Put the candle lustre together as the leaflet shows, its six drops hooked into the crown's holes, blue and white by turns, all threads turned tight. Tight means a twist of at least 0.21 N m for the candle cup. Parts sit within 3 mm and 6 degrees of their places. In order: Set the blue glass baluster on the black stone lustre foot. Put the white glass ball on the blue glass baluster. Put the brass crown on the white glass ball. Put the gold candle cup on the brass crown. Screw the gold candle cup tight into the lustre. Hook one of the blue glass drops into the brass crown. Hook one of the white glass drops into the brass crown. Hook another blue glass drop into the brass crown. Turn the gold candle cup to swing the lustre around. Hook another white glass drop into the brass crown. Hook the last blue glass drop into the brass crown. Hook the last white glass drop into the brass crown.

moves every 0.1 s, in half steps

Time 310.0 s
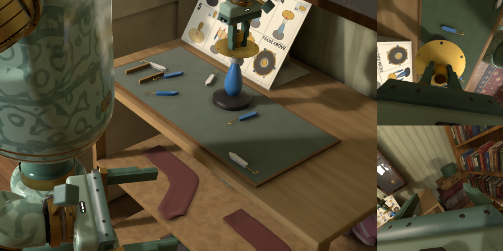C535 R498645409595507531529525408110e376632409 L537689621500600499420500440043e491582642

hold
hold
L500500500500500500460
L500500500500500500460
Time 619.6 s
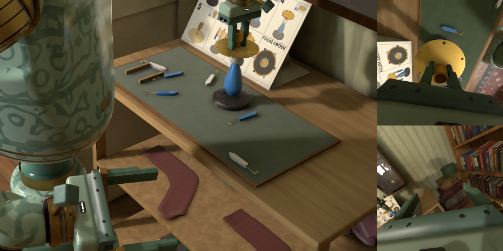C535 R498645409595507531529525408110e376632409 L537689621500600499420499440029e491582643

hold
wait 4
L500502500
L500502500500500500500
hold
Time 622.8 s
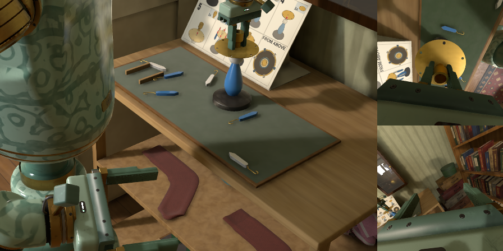C535 R498645409595507531529525408110e376632409 L537689622500600499420500440029e491582643

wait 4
L500502500
hold
hold
L500502500500500500515
hold
L498500500
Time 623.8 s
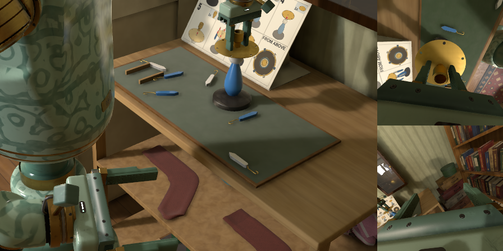C535 R498645409595507531529525408110e376632409 L537689622500600499420500440044e491582642

hold
hold
L500500500
L500500500500500500460
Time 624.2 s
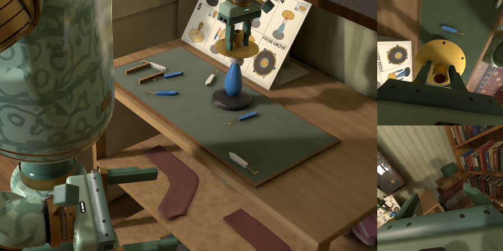C535 R498645409595507531529525408110e376632409 L537689622500600499420500440043e491582642

L500500500500500500460
L500500500500500500470
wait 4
L500502500
hold
hold
hold
L500502500500500500515
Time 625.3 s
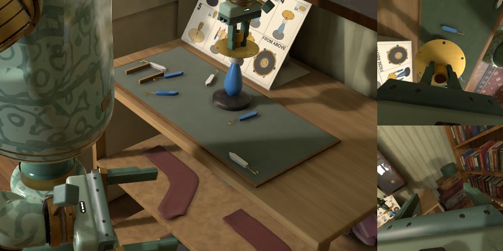C535 R498645409595507531529525408110e376632409 L537689622500600499420500440029e491582642

hold
L500500500
hold
L500500500500500500460
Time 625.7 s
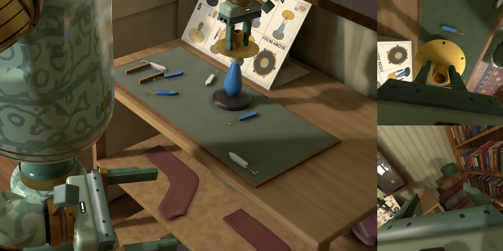C535 R498645409595507531529525408110e376632409 L537689622500600499420500440044e491582642

L500500500500500500460
L498500500500500500471
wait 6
L500502500
hold
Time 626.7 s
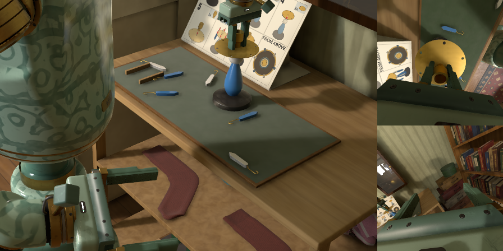C535 R498645409595507531529525408110e376632409 L537689622500600499420500440029e491582642

hold
hold
L498502500500500500515
hold
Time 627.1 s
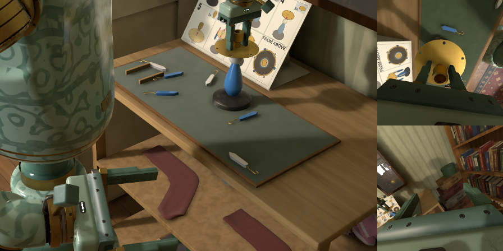C535 R498645409595507531529525408110e376632409 L537689622500600499420499440044e491582642

L500500500
hold
L500500500500500498460
L500500500500500498460
L500500502500500500464
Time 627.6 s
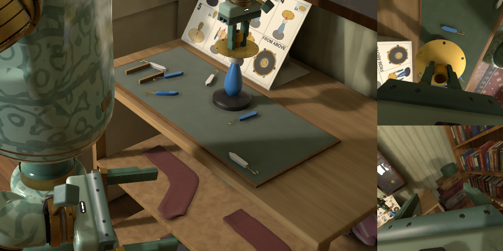C535 R498645409595507531529525408110e376632409 L537689621501600499420500440029e491582642

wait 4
L500502500
hold
hold
L498502500500500500515
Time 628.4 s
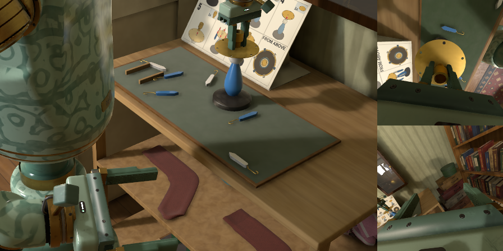C535 R498645409595507531529525408110e376632409 L537689622500600499420500440029e491582642

hold
L500500500
hold
hold
L500500500500500500460
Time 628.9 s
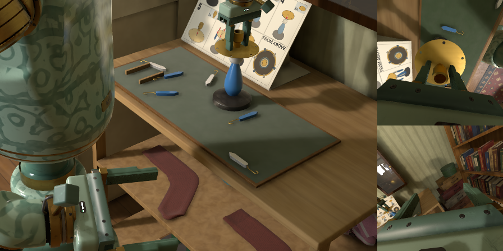C535 R498645409595507531529525408110e376632409 L537689622500600499420500440044e491582642

L500500500500500500460
L500500500500500500464
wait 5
L500502500
hold
hold
hold
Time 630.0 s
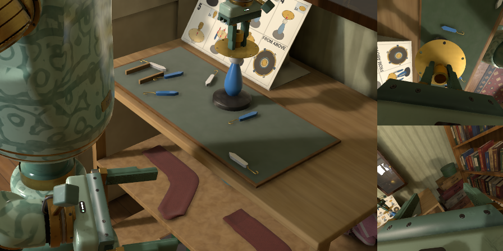C535 R498645409595507531529525408110e376632409 L537689622500600499420500440029e491582642

L500502500500500500515
hold
L498500500
hold
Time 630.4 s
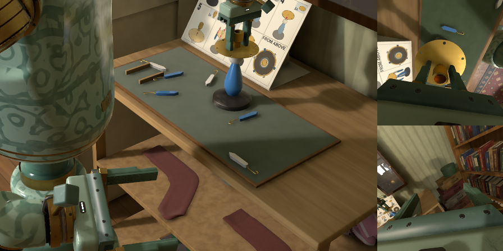C535 R498645409595507531529525408110e376632409 L537689621500600499420500440044e491582642

L500500500500500500460
L500500500500500500460
L500500500500500500465
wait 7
L500502500
hold
hold
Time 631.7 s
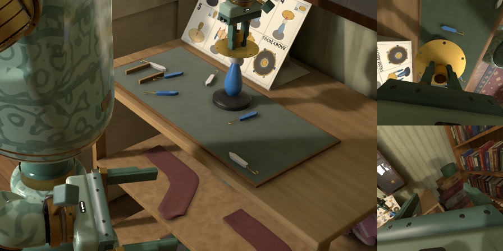C535 R498645409595507531529525408110e376632409 L537689622500600499420500440029e491582642

L500502500500500500515
hold
L500500500
hold
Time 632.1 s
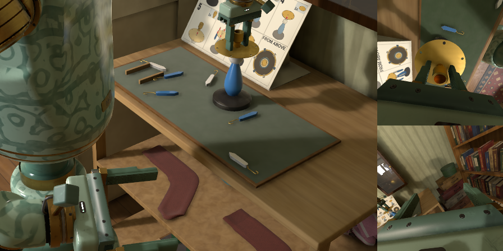C535 R498645409595507531529525408110e376632409 L537689621500600499420500440044e491582642

L500500502498500498460
L500500502498500498460
L498500500500500500468
hold
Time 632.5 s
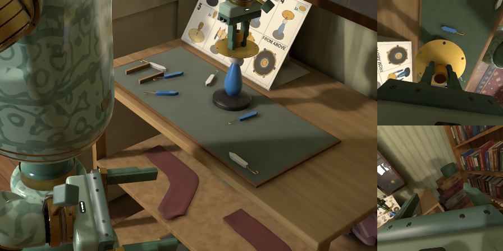C535 R498645409595507531529525408110e376632409 L537689621500600499420500440029e491582643

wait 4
L498502500
hold
hold
L498502500500500500515
hold
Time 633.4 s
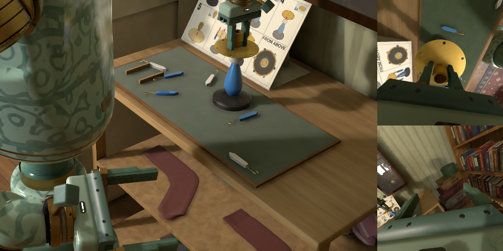C535 R498645409595507531529525408110e376632409 L537689621501600499420500440043e491582643

L500500502
hold
L500500500500500500460
L500500500500500500460
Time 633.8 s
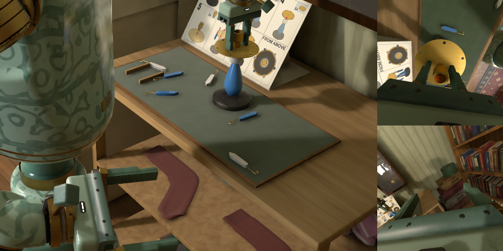C535 R498645409595507531529525408110e376632409 L537689622500600499420500440030e491582643

L500500500500500500471
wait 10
L502502500
hold
hold
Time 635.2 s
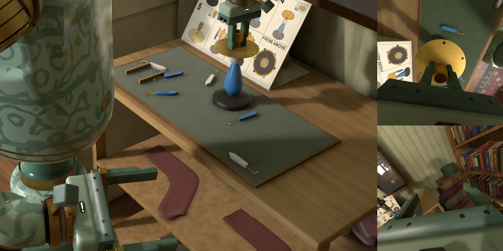C535 R498645409595507531529525408110e376632409 L537689622500600499420500440029e491582642

hold
L500502500500500500515
hold
hold
L500500500
